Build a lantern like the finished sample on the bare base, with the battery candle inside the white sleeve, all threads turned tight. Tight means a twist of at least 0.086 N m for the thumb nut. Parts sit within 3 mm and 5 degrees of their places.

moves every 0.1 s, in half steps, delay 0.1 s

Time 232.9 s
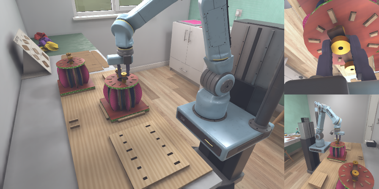C532 R482584426499600500400499491025e553494415

R499500490500602500496
R497500490500600500500
R495500490500600500500
R493500492500606500500
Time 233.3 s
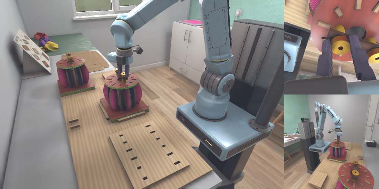C532 R481584423499600500423499563025e552495411

R490500493500606500500
R490502495500608500500e488510465
R488502497500610500500e487512459
R488502499500614500500e485514459
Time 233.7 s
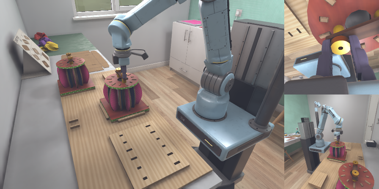C532 R479584422499600500494500600025e549497404

R488502501500614500500e483518459
R488502503500614500500e481520455
R490502505500614500500e479524453
R492502507500616500500e477528448
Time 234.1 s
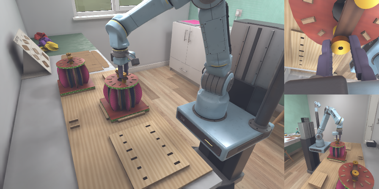C532 R476584423499600500573500569025e546501394

R493502510500616500500e475532444
R495502510500614500500e474536442
R497502510500614500500e472542442
R501502510500614500500e470548442
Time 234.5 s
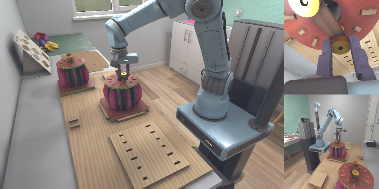C532 R476584426500600501599500488025e540509382

R503502510500614500500e468552442
R505502510500614500500e466556444
R507502508500614500500e465562446
R510502507500614500500
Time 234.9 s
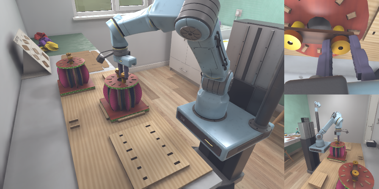C532 R477584428500600500555500416025e533521369

R512500505500614500500
R512500503500608500500
R510500501502590500500
R506500500502562500510
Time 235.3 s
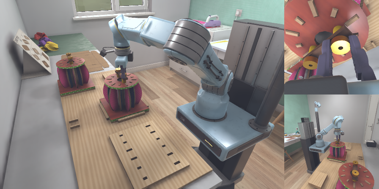C532 R479584428500600500479500402025e526534361

R504500500500532500500
R502502500500508500500
hold
hold
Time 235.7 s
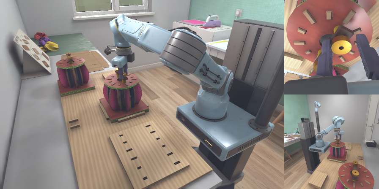C532 R480585428500600500466500406035e525537360

hold
R498500504500474500500
R494500508500444500500
R490498505500416500500
R486500501500396500500
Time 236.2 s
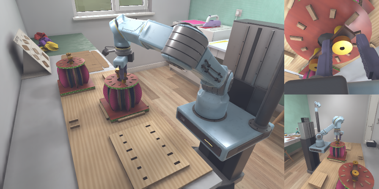C532 R479585429500600500494500400035e528530364

R484500497500388500500
R486498495500388500500e529442546
R489498489500386500500
R491500487500388500500
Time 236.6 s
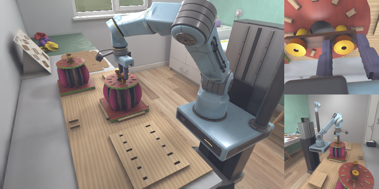C532 R476585428500600500571500430035e535516374

R493500484500386500500
R495500484500386500500
R499498484500386500500
R503498484500386500500e525464550
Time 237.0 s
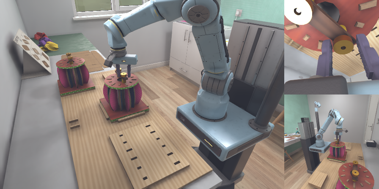C532 R474585425499600501600501510035e542505387

R509500485500386500500e525470548
R511502487500386500500e523474550
R513500491500388500500e523476548
R514498493500388500500e521478545
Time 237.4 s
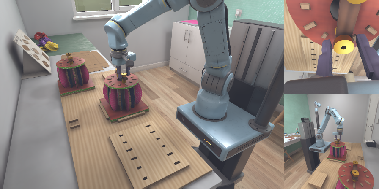C532 R476585422499600500556500583035e547499398

R516500495500386500500e519482543
R516500499500388500500e518486537
R516500503500390500500
R516500507500390500500
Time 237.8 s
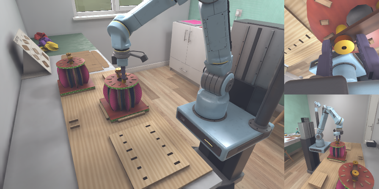C532 R480585421499600500473500596035e551496407

R513500511500394500500
R511500511500396500500
R507500512500398500500
R503500512500400500500
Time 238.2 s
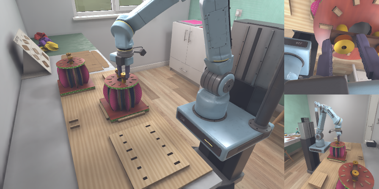C532 R482585423499600500412499547035e553494413

R503500514500400500500
R501500516500402500500
R497500514500406500497
R492500507500420500500
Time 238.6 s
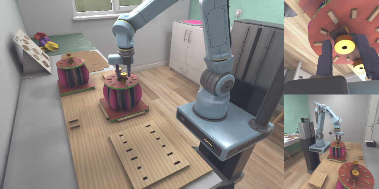C532 R483585426500600500404500474035e553494417

R492498503500440500500
R494500502500468500500
hold
hold
